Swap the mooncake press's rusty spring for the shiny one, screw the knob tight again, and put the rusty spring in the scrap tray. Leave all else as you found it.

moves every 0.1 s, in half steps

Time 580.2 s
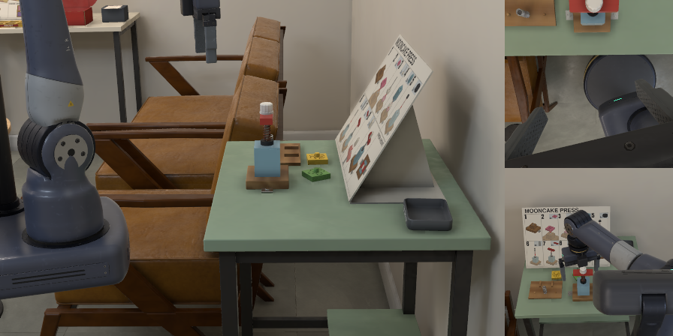C519 R473572641501600500523500403110e407510588

R500500498500500500484
R512504497500506500500
R528510496500514500469
R550520492500534500500
R567528489500556500472
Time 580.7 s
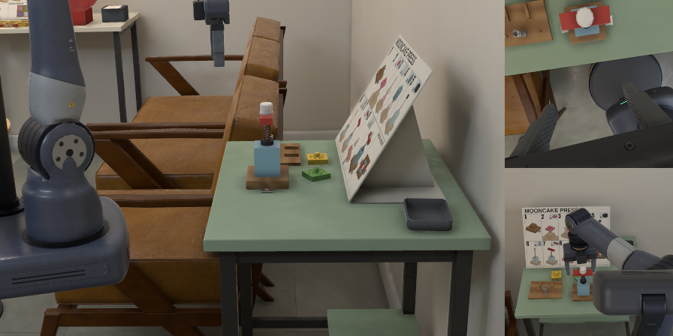C519 R481575640501600500503500400077e410510590

R575534489500570500500
R575536489500578500474
R571538489500576500500
R567540489500566500487
R554538492500548500500
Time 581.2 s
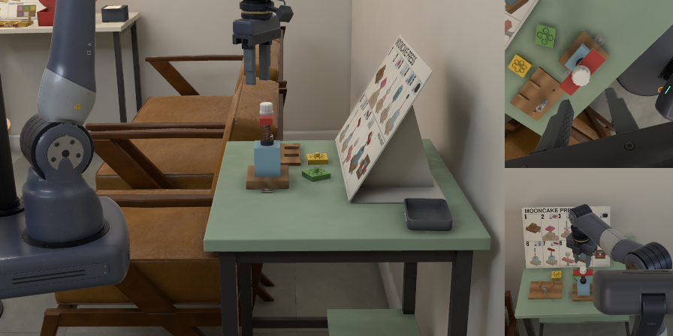C519 R501586637500600500441500420041e426513598

R534532494500528500500
R514520497500512498500
R504508498
hold
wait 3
R498498498
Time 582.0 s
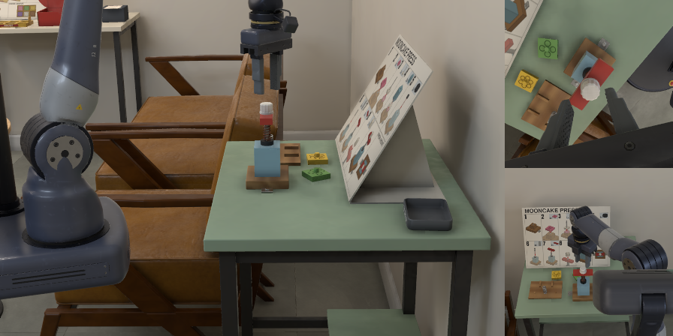C519 R504590637500600500434500425041e430514599

hold
hold
R498502498500500500494
R496518496
R496534496
R498538498500500498500
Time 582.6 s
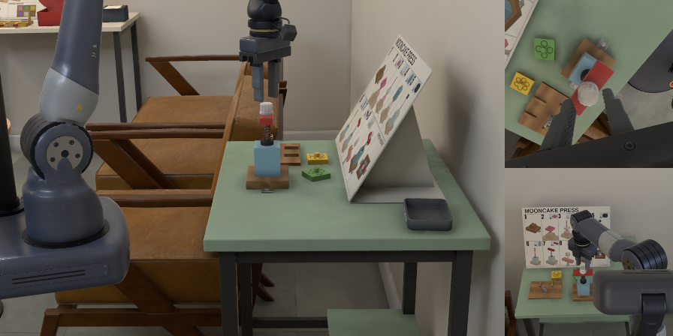C519 R503595636500600500434500425035e430514599

R498536498
R498528498
R500516498
R500508498
hold
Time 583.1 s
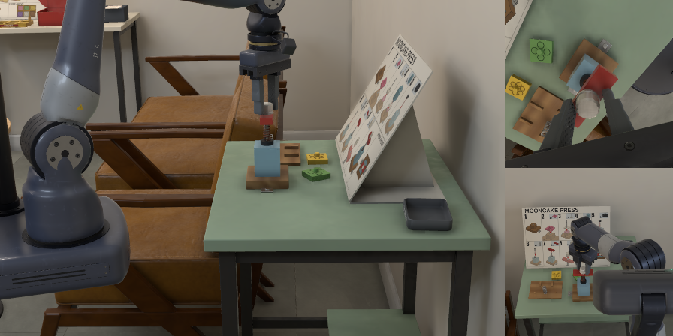C519 R503600636501600500434501425035e432515600

hold
R498498500500500500483
hold
R500498498
hold
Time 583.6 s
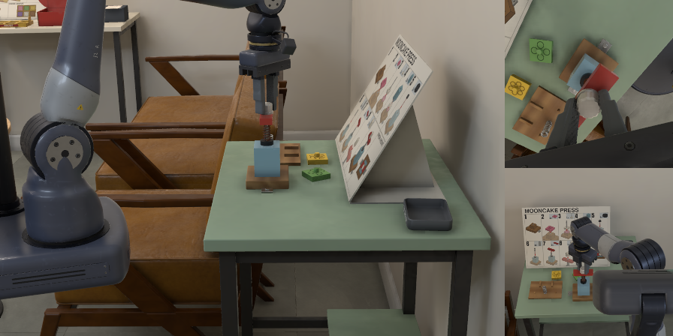C519 R503600636501600500434500425026e432515600

hold
hold
R500498498500480500500
R500498498500456500500
R498498498500428500500
R498498498500404500500
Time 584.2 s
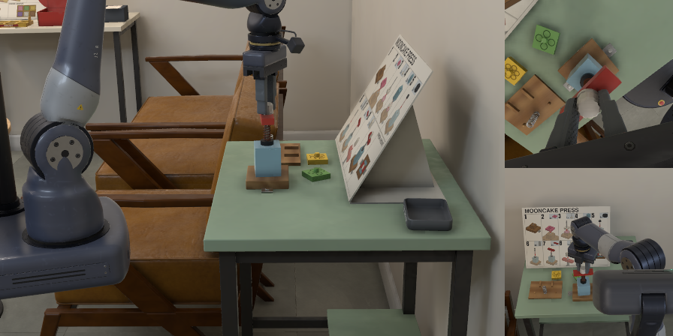C519 R504600636501600500461501408026e432515600

R498498498500396500500
R498498498500392500505
R498498498500394500500
R500498498500398502500
R500498498500400502500
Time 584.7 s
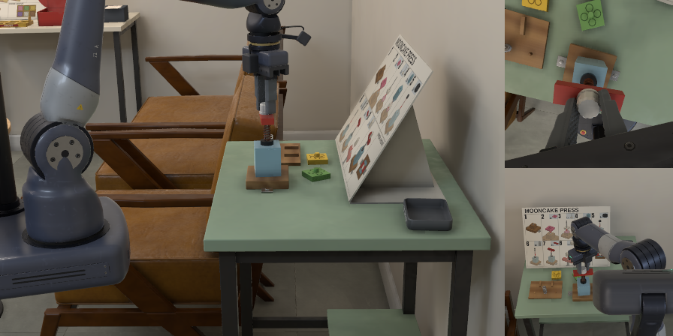C519 R504600636501600500556500417027e432515600

R498498498500398500500
R498498498500396500500
R498498498500398500500
R498498498500398502500
R498498498500398502500
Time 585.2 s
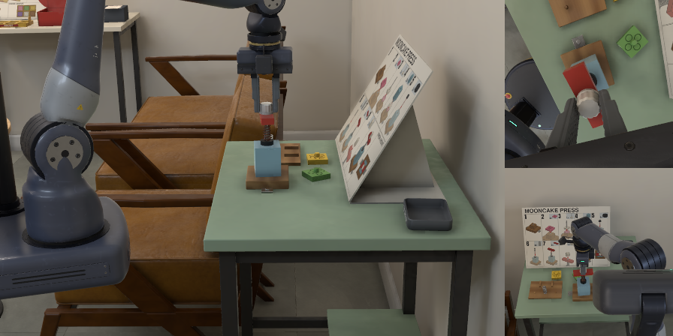C519 R504600636501600500600499490027e431515600

R498498498500398500500
R498498498500398500500
R498498498500398500500
R498498498500398500500
R498498498500398500500
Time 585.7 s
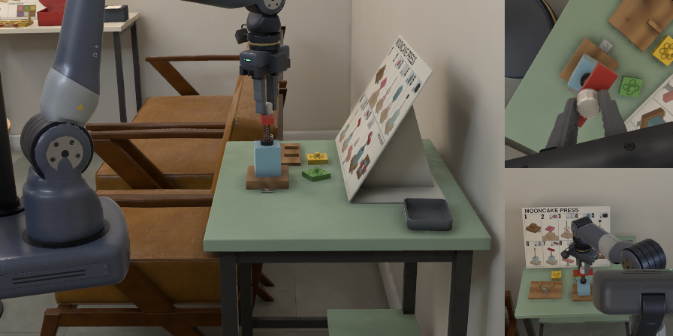C519 R504600636501600501564499577026e431515600

R498498498498398502500
R498498498498396502500
R498498498500406500500
R498498498500442500500
R500498498500478500500
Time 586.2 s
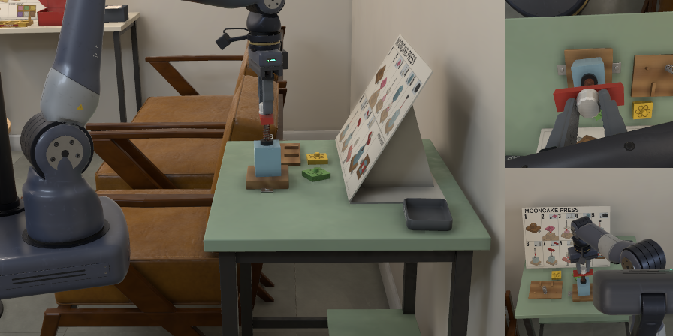C519 R503600636501600500477500597026e431515600

hold
hold
R498498498500548500510
R498498498500594500508
R500498498500608500500
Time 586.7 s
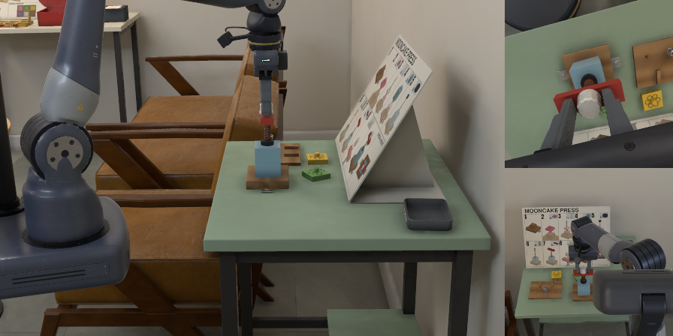C519 R503600636501600500510500599034e431515600

R500500498500608500500
R500500500500608500500
R498500500500608500500
R498498498500610500500
R500498498500610500500
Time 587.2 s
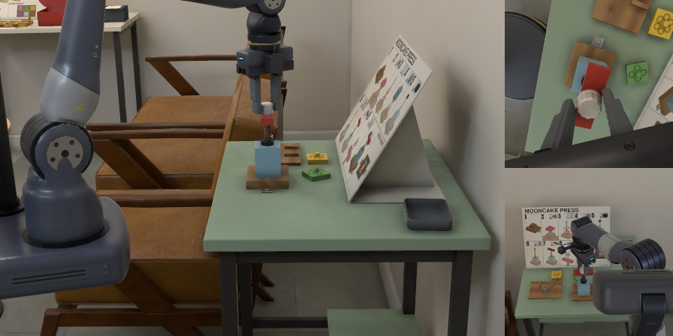C519 R503600636501600500591499542034e431515600

R500498498500608500500
R500500498500608500500
R498500498500608500500
R498500498500608500500
R500498500500610500500
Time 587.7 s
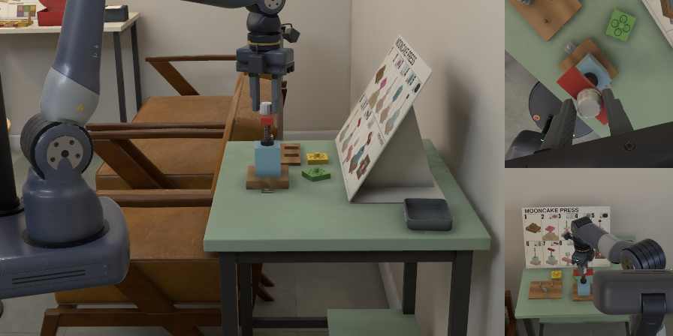C519 R503600636501600500583499444034e431515600

R500498500500610500500
R498500498500608500500
R498500498500608500500
R500498498500608500500
R500498498500608500500
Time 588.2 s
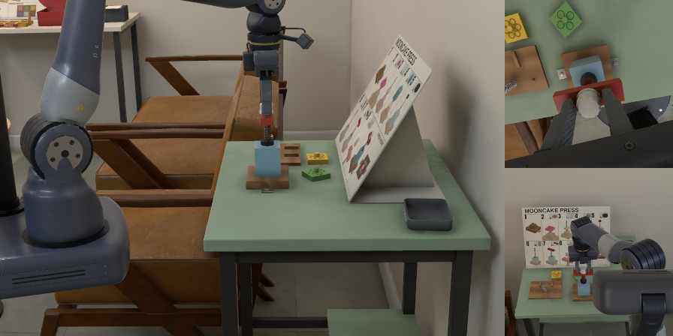C519 R503600636501600500504500400034e432515600

R500500498500608500500
R500500498500608500500
R498498498500610500500
R498498498500608500500
R498500500500608498500
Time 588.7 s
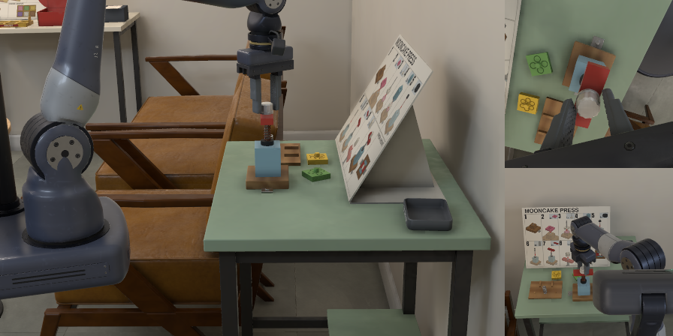C519 R503600636500600500416500445034e432515600

R500500500500610498500
R500498498500610500500
R500498498500610500500
R500500498500610500500
R498500498500592500488
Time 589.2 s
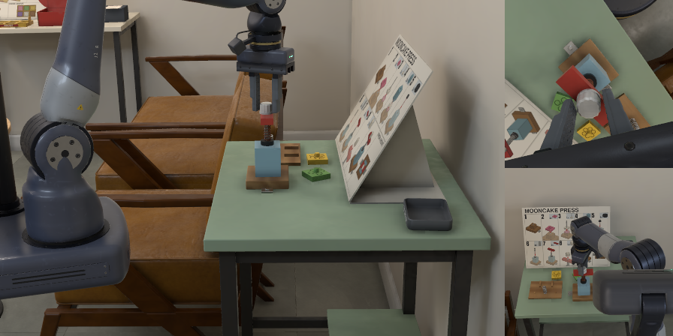C519 R504600636501600500415500553034e432515600

R498498498500516500500
R500498498500434500500
R500498498502398500500
R500498498502392500500
R498498500500392500495
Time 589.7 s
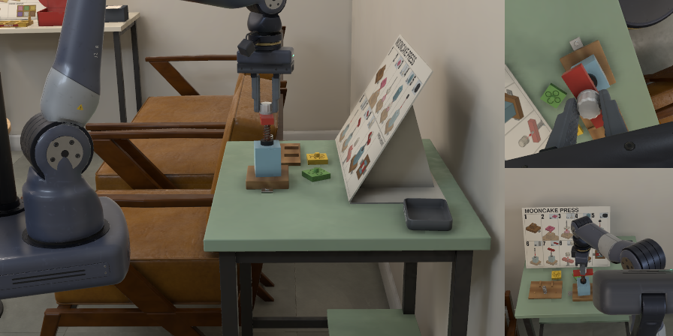C519 R504600636500600500402500519027e432515600

R498498500500390500500
R498498498500392500500
R498498498502392500500
R498498498500390502500
R498498498500390502500
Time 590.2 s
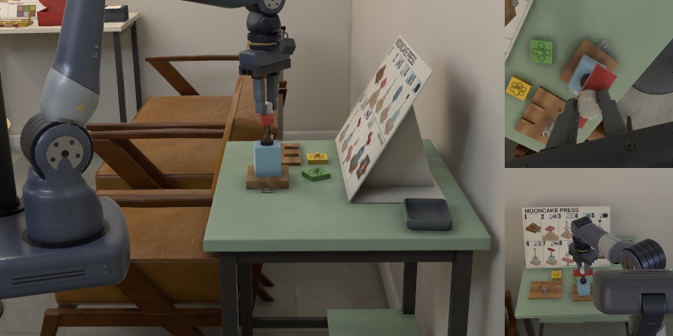C519 R504600636501600500441501419027e431515600

R498498498500392502500
R498498498500390500500
R498498498500390500500
R498498498500390500500
R498498498500390502500
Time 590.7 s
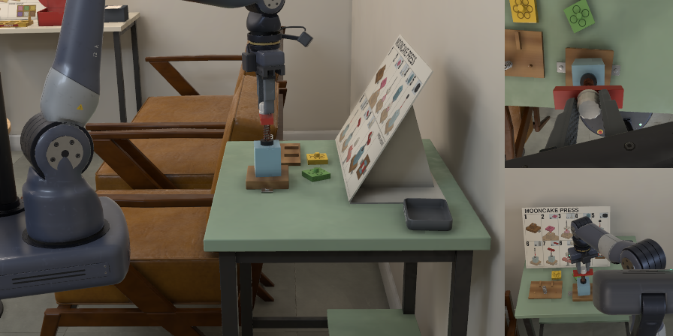C519 R503600636502600500539500408027e431515600

R498498498500390502500
R500498498500392500500
R498498498500392500500
R498498498500390500500
R498498498500392500500
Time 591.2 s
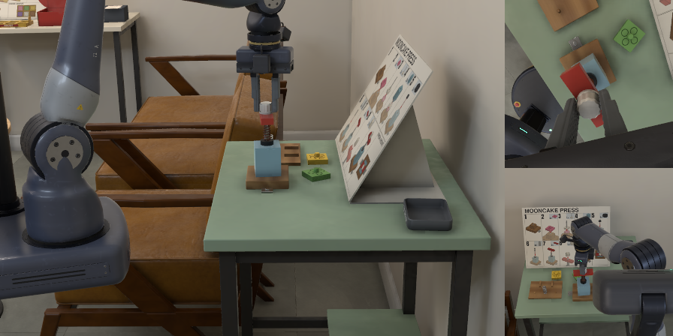C519 R504600636501600500597499477027e431515600

R498498498500392502500
R498498498500390502500
R498498498500392500500
R498498498500392500500
R498498498500390500500
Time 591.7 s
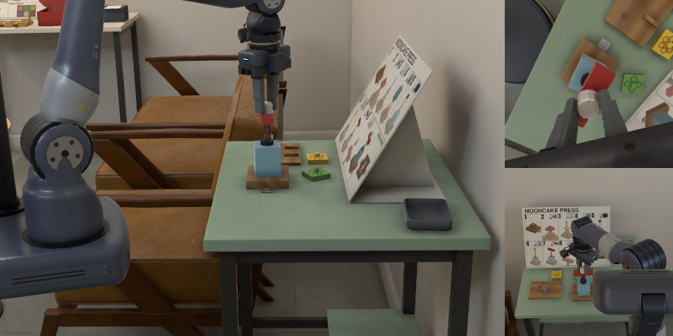C519 R503600636501600501562499579027e431515600

R500498498500390502500
R498498498498392502500
R498498498500398500500
R498498498500438500500
hold
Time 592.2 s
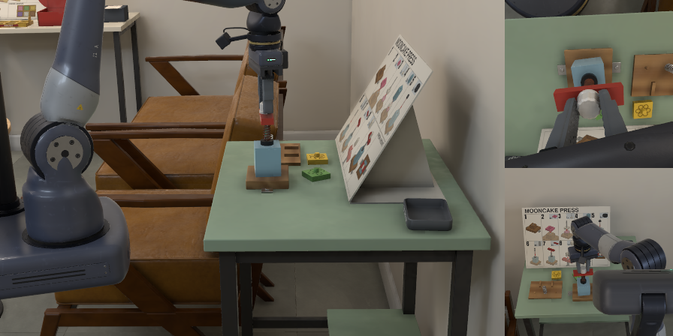C519 R503600636501600500478500598027e431515600

hold
R500498498500500500500
R500498498500506500510
R498498498500546500508
R498500498500588500500
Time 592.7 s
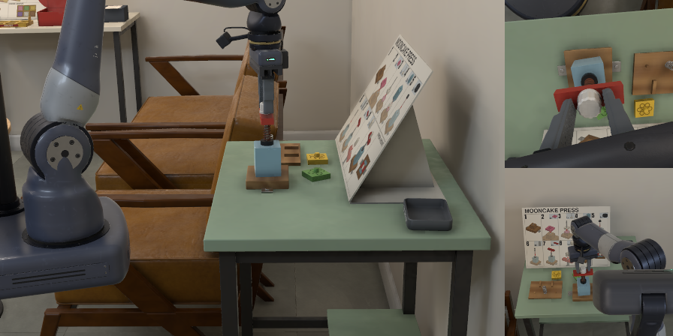C519 R503600636501600500491500600035e431515600

R500500498500606500500
R500498498500608500500
R498498500500608500500
R498500500500608500500
R500500498500608500500
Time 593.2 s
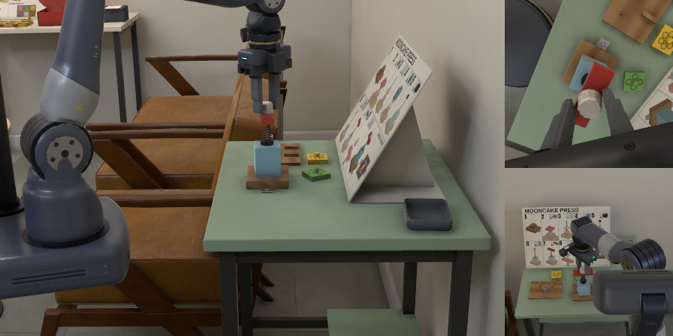C519 R503600637501600500580499560035e431515600

R500498498500608500500
R500498498500610500500
R500500498500610500500
R498500498500608500500
R498498498500610500500
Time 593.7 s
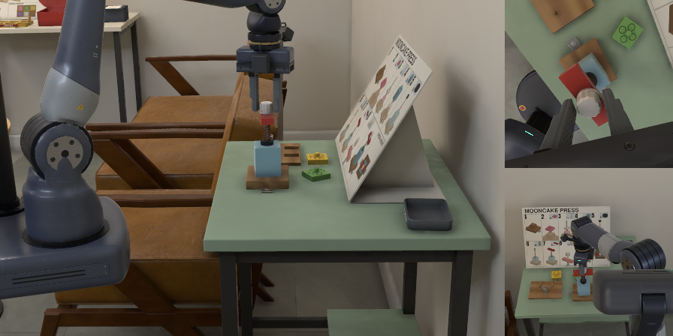C519 R504600636501600500596499471035e431515600

R500498500500608500500
R500500500500610500500
R498500498500610500500
R498498498500608500500
R500498498500608500500
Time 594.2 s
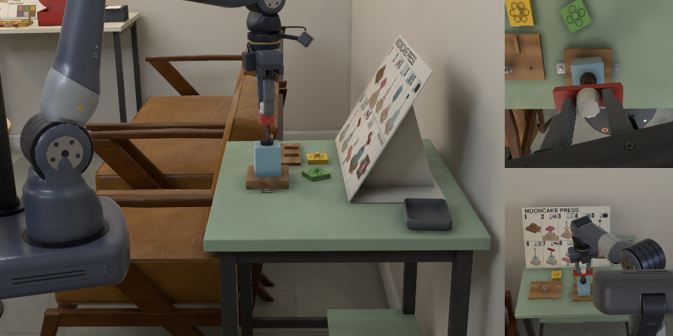C519 R503600636501600500513500401035e431515600

R500500498500608500500
R500500498500608500500
R498498498500608500500
R498498498500608500500
R500500498500608498500
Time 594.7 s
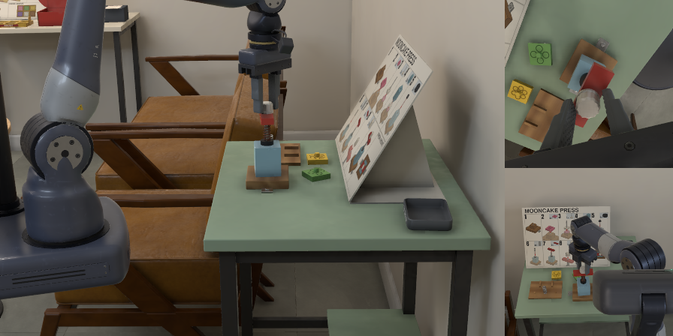C519 R503600636500600500429500430035e432515600

R500500498500610498500
R498498500500608500500
R500498500500608500500
R500500498500610500500
R498500498500610500500
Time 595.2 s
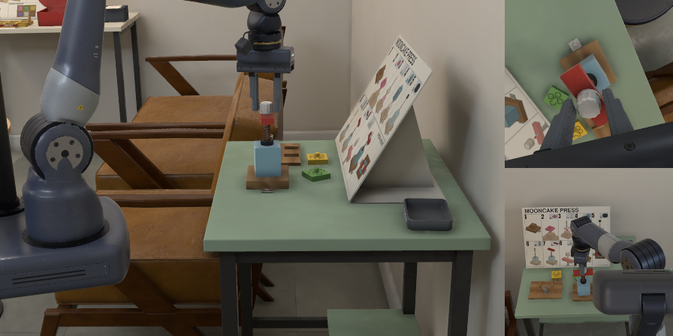C519 R504600637501600500403501526035e432515600

R498498498500594500487
R500498498500516500500
R500498498500436498500
R500500498500398500500
R500500498500390500500
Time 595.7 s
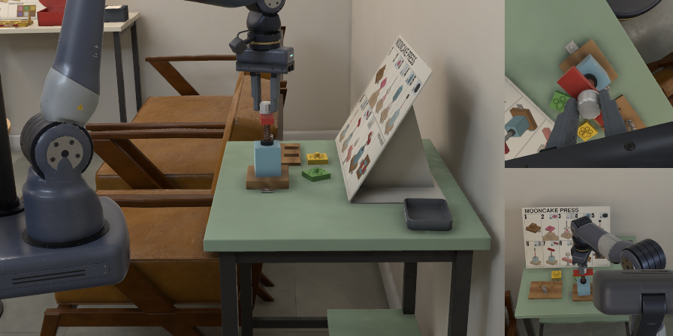C519 R503600636501600500405501530027e432515600

R500500500502390500500
R498500500502392500500
R498500500500392500500
R498500498500392500500
R498500498500390502500
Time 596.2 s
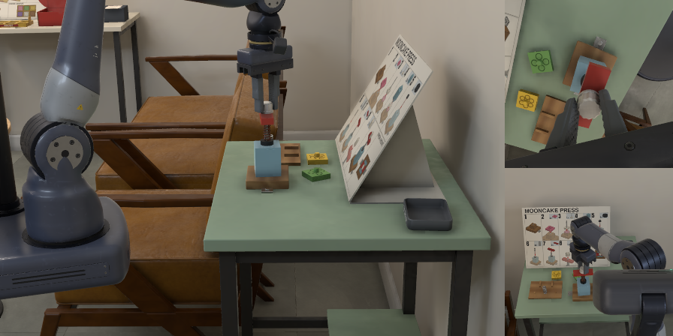C519 R504600636501600500425501433027e431515600

R498500498500390502500
R498500498500390502500
R498500498500392500500
R498500498500392500500
R498500498500390500500
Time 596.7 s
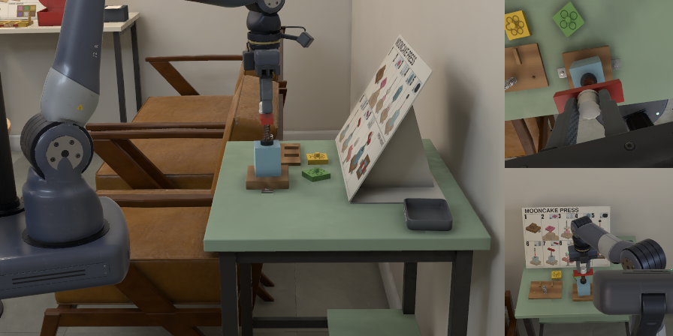C519 R504600637501600500519500402027e431515600

R498500498500390502500
R498500498500390502500
R498500498500390500500
R498500498500390500500
R498500498500392500500
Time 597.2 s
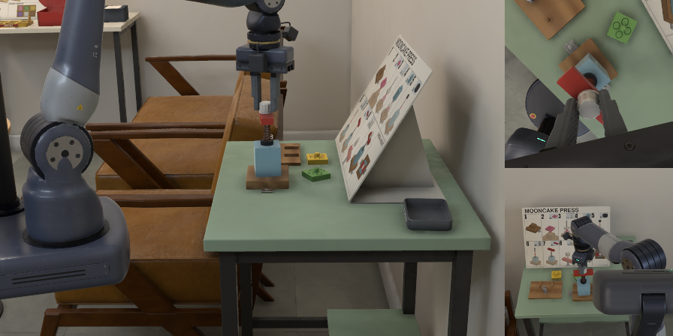C519 R503600637501600500594499467027e431515600

R498500498500390502500
R498500498500390502500
R498500498500392500500
R498500498500392500500
R500500498500390500500
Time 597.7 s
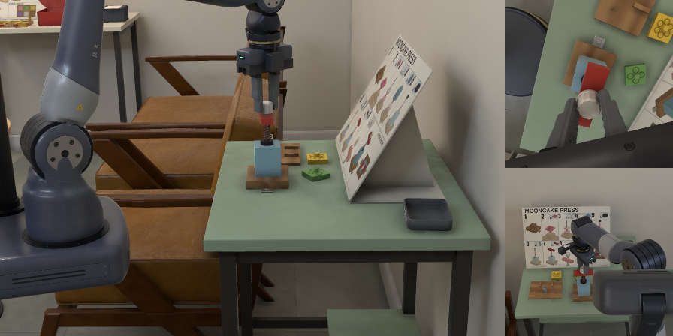C519 R503600636501600501583498556027e431514600

R500500498500390502500
R500500498500392502500
R498500498500390500500
R498500498500396500500
R498500498500436500500
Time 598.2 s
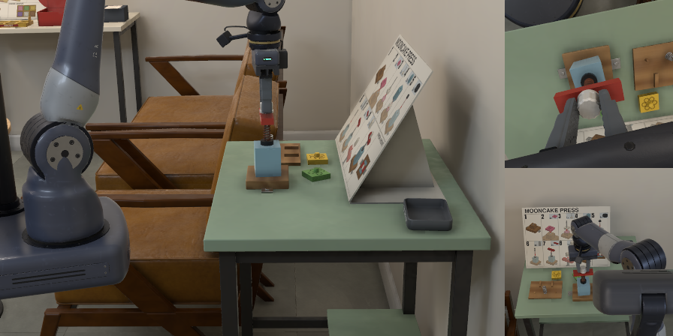C519 R503600636501600500485500599027e431515600

R500500498500478500500
hold
hold
R500500498500546500510
R500500498500592500508
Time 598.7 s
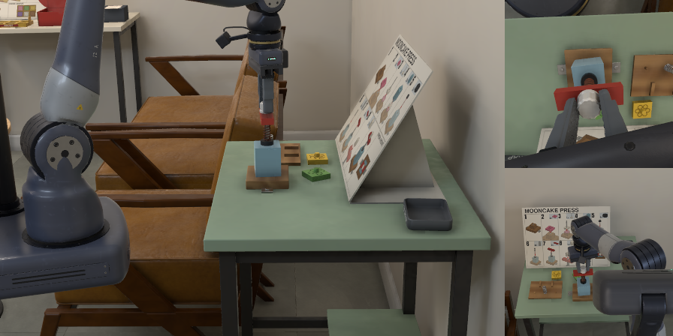C519 R503600636501600500489500599031e431515600

R500498498500610500500
R498498498500610500500
R498498500500608500500
R500500500500608500500
R500500498500608500500
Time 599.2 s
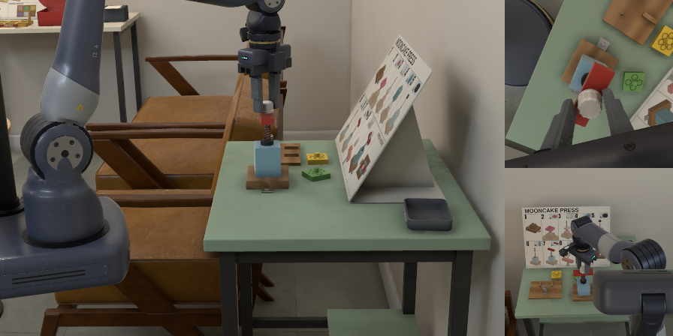C519 R503600637501600500579499561035e431515600

R500498498500610500500
R498498498500608500500
R498500498500608500500
R500500498500608500500
R500498500500608500500
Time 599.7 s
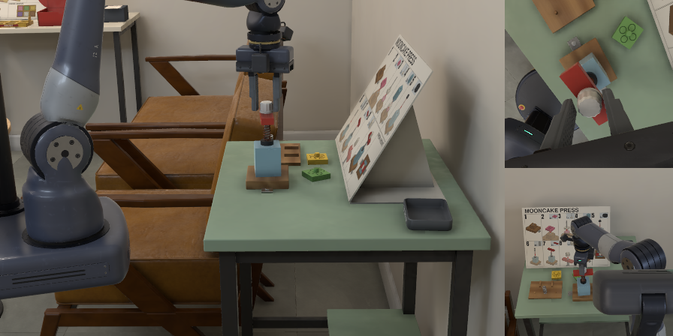C519 R503600636501600500596499472035e431515600

R500498500500608500500
R498500498500608500500
R498500498500610500500
R500498498500610500500
R500498498500610500500
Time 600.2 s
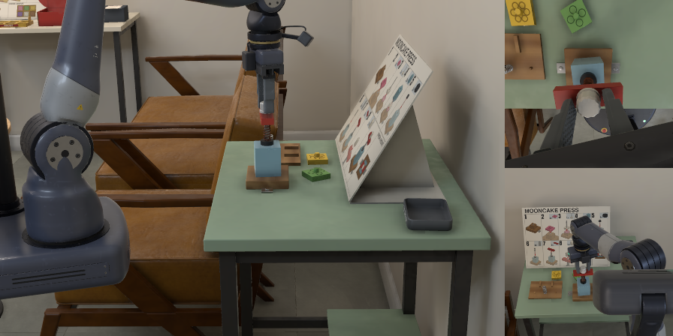C519 R503600637501600500514500401035e431515600

R498500498500608500500
R498500498500608500500
R500498498500608500500
R500498498500610500500
R500500498500610498500
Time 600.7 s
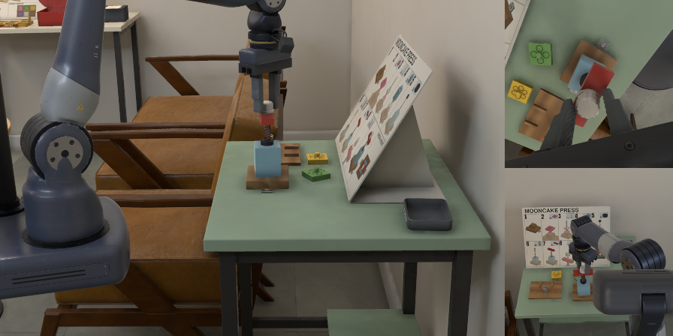C519 R503600636500600500422500437035e432515600

R498500498500608498500
R498498500500608500500
R500498500500608500500
R500500498500608500500
R498500498500610500500
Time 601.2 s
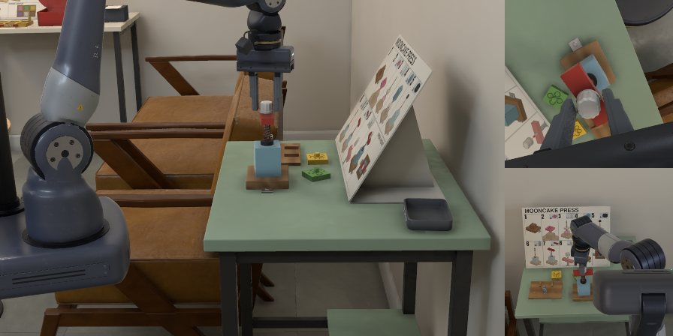C519 R503600637501600500403501524035e432515600

R500498498500596500487
R500498498500516498500
R500500498500436498500
R498500498500398500500
R498500498500390500500
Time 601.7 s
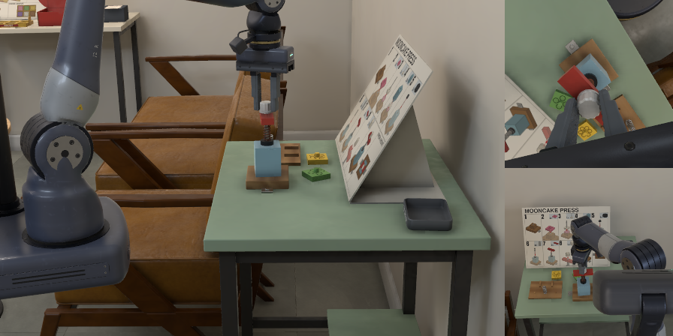C519 R503600636501600500408501539026e431515600

R500500498500392500500
R498500500500392502500
R498500500500390502500
R498500498500390500500
R498500498500390500500
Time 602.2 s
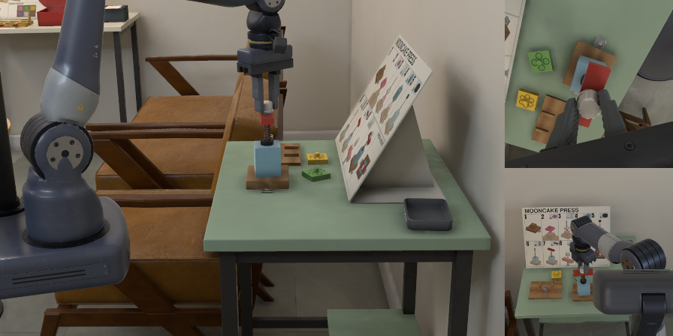C519 R504599636501600500419501441026e431515600

R498500498500390502500
R498500498500390502500
R498500498500392502500
R498500498500392500500
R500500498500392500500
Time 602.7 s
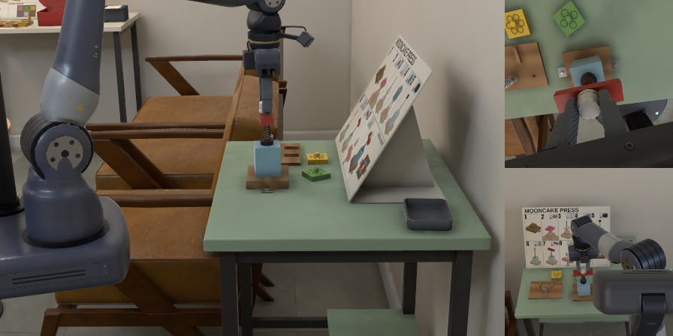C519 R503599637501600500510500400026e431515600

R500500498500392500500
R498500498500390500500
R498500498500390500500
R498500498500392500500
R498500498500392500500
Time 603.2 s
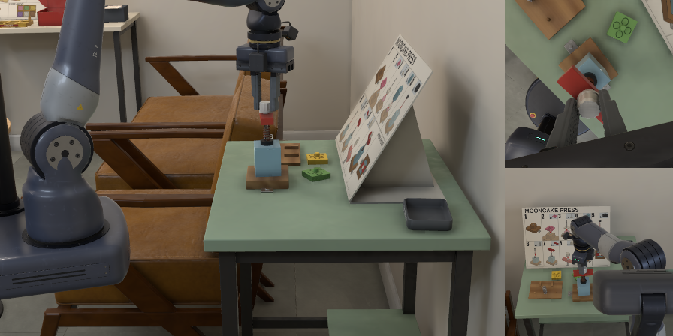C519 R503599636501600500594499467026e431515600

R498500498500392500500
R500500498500390502500
R500500498500392502500
R498500498500390500500
R498500498500390500500
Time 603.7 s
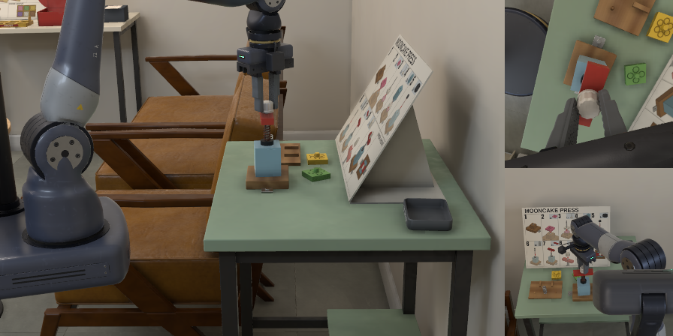C519 R503599636501600500577499564026e431515600

R498500498500390500500
R500500498500392502500
R500500498500390502500
R500500498500400500500
R498500498500436500500
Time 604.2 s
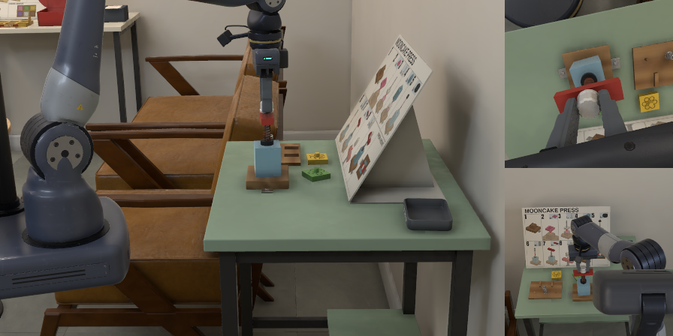C519 R504599636501600500486500599026e431515600

hold
R498500498500496500500
hold
R500500498500508500510
R500500498500546500508
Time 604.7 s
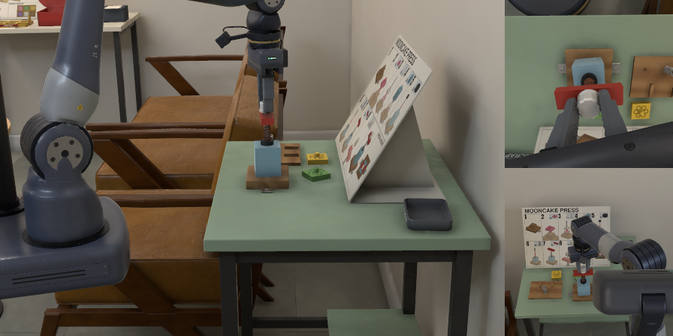C519 R503599636501600500478500598031e431515600

R500498498500588500500
R500498498500606500500
R500498500500606500500
R498500500500608500500
R498500498500610500500
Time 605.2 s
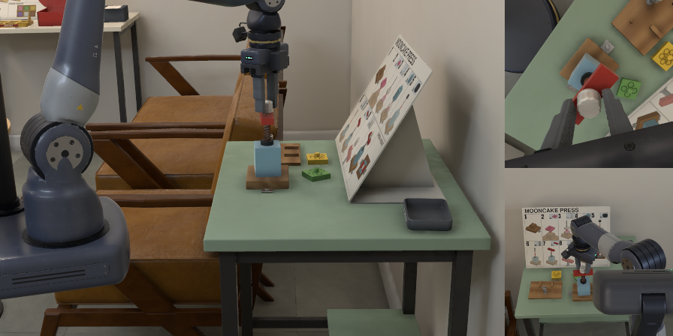C519 R503599637501600500566499575034e431515600

R500498498500608500500
R500498498500610500500
R498500498500608500500
R498500498500608500500
R500498498500610500500
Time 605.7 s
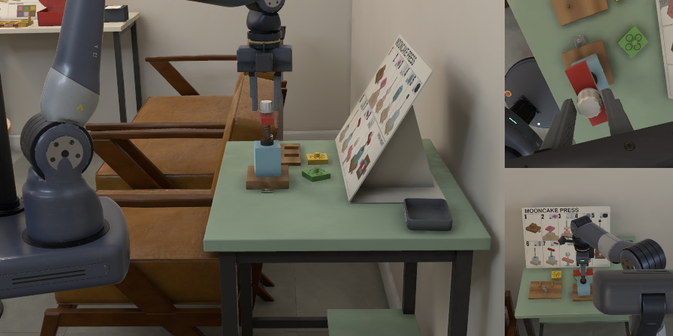C519 R503599636501600500598499481034e431515600

R500498498500610500500
R500500500500608500500
R498500500500608500500
R498498498500608500500
R498498498500608500500
